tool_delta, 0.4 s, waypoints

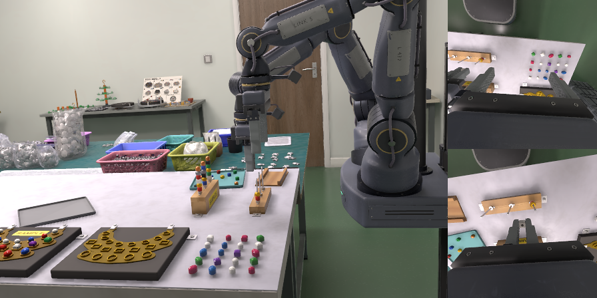R 48 323 1270, 0 100 0, -24 1 -97, 12. L 65 218 1069, 0 100 0, -20 0 -98, 110. Base. Camera 1297, -2 21 98, 100 8 0

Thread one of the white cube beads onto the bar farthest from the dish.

R518529499499500491489 L500500500500500500500 B500500500
